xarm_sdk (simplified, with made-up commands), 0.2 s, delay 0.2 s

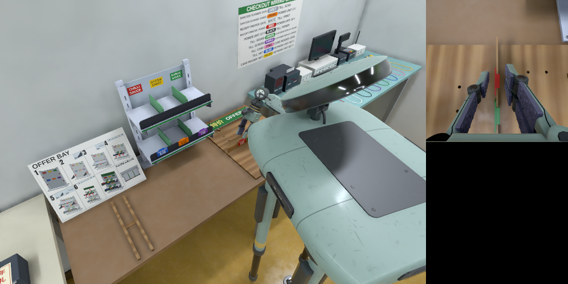R 678 -2 105, -18 50 -85, 94 34 0, 27. Base. Camera -297 410 983, 73 -18 -66, -28 -96 -5
arm.set_servo_cartesian([677.9, -2.3, 105.3, -180.0, -31.9, 109.7])
arm.set_gripper_position(192)
base.move(0.0, 0.0, 0.0)

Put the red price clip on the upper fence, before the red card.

arm.set_servo_cartesian([679.5, -1.8, 74.6, -180.0, -31.9, 109.7])
arm.set_gripper_position(150)
base.move(0.0, 0.1, 0.0)
